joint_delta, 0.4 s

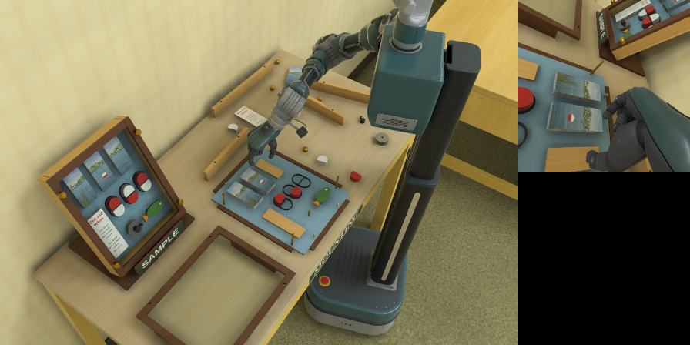R joints 42 29 -77 118 23 -68 40, 405 78 83, 2 -1 -100, 72 69 1, 34, tips 15 12 124, 15 80 125, 7 43 74, -10 41 65, -21 39 58. Torso joints 777. Base. Camera 133 1117 1326, 17 -61 -77, -97 -26 0

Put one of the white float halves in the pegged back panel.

R475552591461464451624499t500500500i500501501m500500499r500500500l500500500 B500500500
